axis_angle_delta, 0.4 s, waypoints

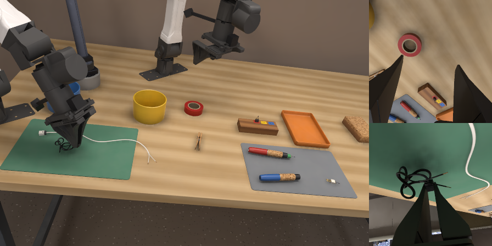R 300 -178 851, 49 22 -84, -39 92 2, 11. L 284 265 981, -6 -1 -100, -1 100 -1, 75. Camera 879 -411 1379, -55 59 -59, 65 74 13

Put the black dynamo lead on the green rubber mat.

right position: -0.2 -0.1 -1.5; rotation: -0.55 0.80 -0.23 1.1; gripper: 0.2
left position: 0.1 -0.1 0.0; rotation: 0.06 -0.15 0.99 0.9
